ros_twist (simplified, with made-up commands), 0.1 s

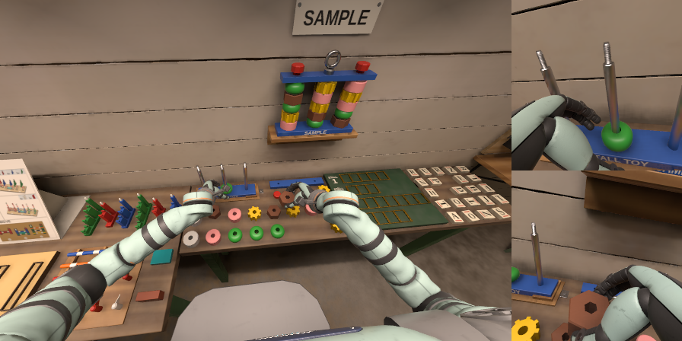R 399 -152 139, 17 55 -82, 95 -30 0, 43, tips 13 10 105, 17 66 105, 3 66 105. L 491 82 86, 31 -48 -82, -84 -54 0, 61, tips 13 -2 105, 18 -76 105, 4 -76 105. Base. Head -6 46. Camera 89 -9 633, 67 -7 -74, -10 -99 0

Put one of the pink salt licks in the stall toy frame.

right_twist: {linear: {x: 0.090, y: 0.171, z: 0.129}, angular: {x: 0.00, y: 0.01, z: -0.23}}
right_gripper: {position: 0.028}
right_thumb: {thumb_x: 0.000, thumb_y: 0.000, thumb_z: 0.000}
right_index: {index_x: 0.000, index_y: 0.000, index_z: 0.000}
right_middle: {middle_x: 0.000, middle_y: 0.000, middle_z: 0.000}
left_twist: {linear: {x: -0.175, y: -0.028, z: -0.004}, angular: {x: -0.09, y: -0.01, z: -0.33}}
left_gripper: {position: 0.061}
left_thumb: {thumb_x: 0.000, thumb_y: 0.000, thumb_z: 0.000}
left_index: {index_x: 0.000, index_y: 0.000, index_z: 0.000}
left_middle: {middle_x: 0.000, middle_y: 0.000, middle_z: 0.000}
cmd_vel: {linear: {x: 0.000, y: 0.000}, angular: {z: 0.00}}
head: {pan: 0.00, tilt: 0.00}
